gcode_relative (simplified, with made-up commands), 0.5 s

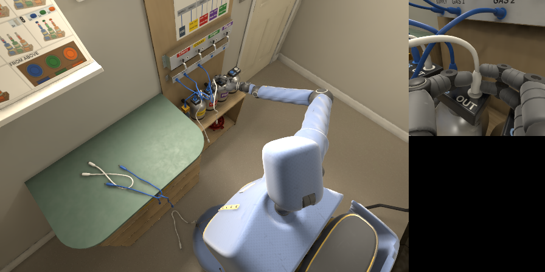R 858 -603 798, 83 54 -12, 54 -84 3, 8, tips 0 -17 158, 15 12 160, -15 14 160. Base. Camera 152 232 1950, 32 -36 -88, -69 -72 5

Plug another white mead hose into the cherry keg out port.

G91 G1 X-0.3 Y-0.4 Z-6.9 A0.0 B0.0 C0.0 S0.0
